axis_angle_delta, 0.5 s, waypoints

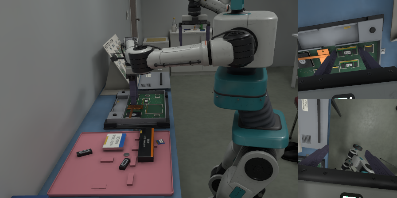R 299 -379 219, 0 0 -100, -96 -29 0, 128. L 508 -2 37, 0 0 -100, 29 -96 0, 79. Base. Camera 19 1152 503, 32 -88 -35, -94 -32 -4

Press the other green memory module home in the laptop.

right position: 0.0 0.0 0.0
left position: 0.0 0.0 0.6; rotation: 0.05 0.10 -0.99 0.7; gripper: 7.9
base: 0.0 0.0 0.0
